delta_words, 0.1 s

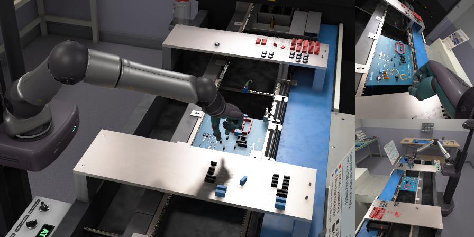R 148 899 1229, 2 100 2, 70 -3 71, 12, tips 15 28 124, 15 65 125, 7 43 74, -10 40 66, -21 39 60. Base. Camera 1196, 1 57 82, 100 -1 0

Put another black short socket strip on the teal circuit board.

R left 8 up 3 near 24 ccw 12 open 1t500500500i500500500m500500500r500500500l501500499
